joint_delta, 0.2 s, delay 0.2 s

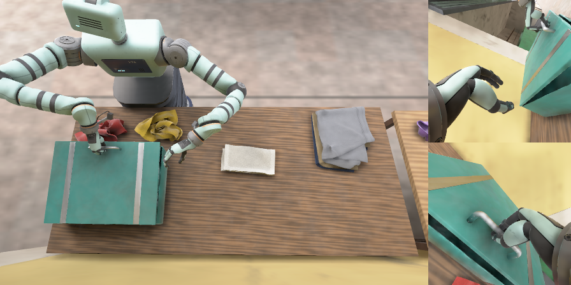R joints 122 57 -95 120 96 -85 120, 499 -71 207, 0 0 -100, 100 1 0, 0, tips 13 35 103, 18 40 105, 4 36 101. L joints 43 66 -4 107 111 -57 -21, 574 240 282, 56 -32 -77, -33 76 -56, 44, tips 13 -11 104, 17 -67 105, 4 -68 105. Torso joints 182. Base. Camera 791 403 1135, -33 -1 -94, -1 100 -1

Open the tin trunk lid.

R526508517467551492454500t505527485i496476486m500495497 L499501501501500500500500t500500500i500500500m500500500 B500500500
